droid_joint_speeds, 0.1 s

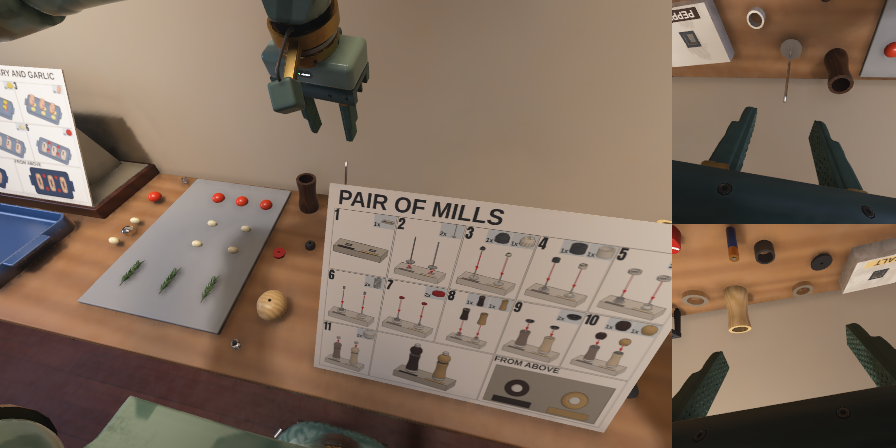R joints 71 125 -67 126 122 -35 -4, 390 -499 201, 76 13 -64, -17 99 1, 110. L joints 130 32 -94 106 127 -99 91, 506 97 282, 41 -10 -91, 24 97 0, 50. Torso joints 293. Base. Head 12 47. Camera 162 17 448, 66 14 -74, 21 -98 0

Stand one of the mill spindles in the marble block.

[-0.09, 0.02, -0.04, -0.01, 0.05, 0.13, -0.16, 0.00, 0.14, -0.02, -0.20, 0.03, -0.02, 0.21, -0.08, 0.54, -0.002, 0.000, 0.000, 0.00, 0.00, 0.00]
